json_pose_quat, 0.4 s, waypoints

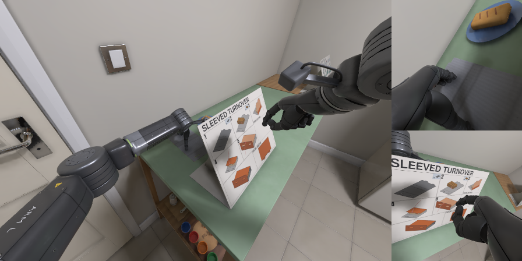R 432 -209 1068, 0 0 -100, 100 0 0, 0, tips 33 78 94, 29 110 121, 5 40 64, -10 38 59, -22 38 55. L 719 56 814, 3 0 -100, -99 -17 -3, 96, tips 16 13 123, 21 -106 124, 4 -106 125, -13 -107 122, -28 -104 102. Base. Camera 163 -2 1288, 80 0 -59, 0 -100 0
{"right": {"position": [0.432, -0.209, 1.068], "rotation": [0.002, -0.707, -0.707, 0.000], "gripper": 0.000, "thumb": [0.033, 0.078, 0.094], "index": [0.029, 0.110, 0.121], "middle": [0.005, 0.040, 0.064], "ring": [-0.010, 0.038, 0.059], "little": [-0.022, 0.038, 0.055]}, "left": {"position": [0.719, 0.056, 0.814], "rotation": [0.010, -0.765, 0.644, -0.009], "gripper": 0.096, "thumb": [0.016, 0.013, 0.123], "index": [0.021, -0.106, 0.124], "middle": [0.004, -0.106, 0.125], "ring": [-0.013, -0.107, 0.122], "little": [-0.028, -0.104, 0.102]}, "base": [0.000, 0.000, 0.000]}

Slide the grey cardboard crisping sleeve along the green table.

{"right": {"position": [0.431, -0.208, 1.068], "rotation": [0.001, -0.707, -0.707, 0.001], "little": [-0.022, 0.037, 0.055]}, "left": {"position": [0.706, 0.093, 0.811], "rotation": [0.008, -0.659, 0.752, -0.011], "thumb": [0.015, 0.012, 0.123]}}
